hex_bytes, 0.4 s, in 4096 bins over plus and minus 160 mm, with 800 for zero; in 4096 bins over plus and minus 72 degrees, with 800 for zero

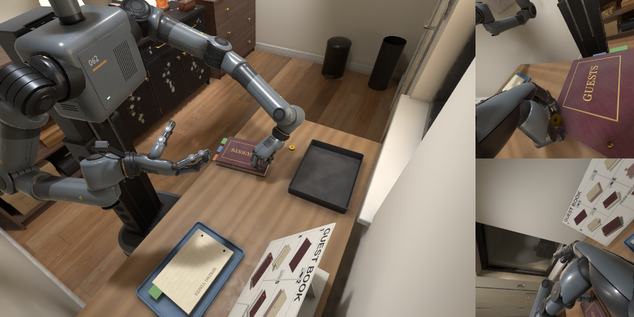R -147 449 483, 65 -21 73, 74 38 -55, 96, tips 17 -13 122, 29 106 123, 6 107 125, -18 107 121. L 61 765 676, 2 100 -1, 88 -2 48, 32, tips 17 -23 123, 26 -71 124, 6 -71 125, -13 -40 67. Camera 812, -4 73 68, 100 5 0

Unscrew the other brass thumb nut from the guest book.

8008008008008008000008008008008008008008008008008008008007FF81F805800800800D2180D7DB8017F88238048008077FA800800800
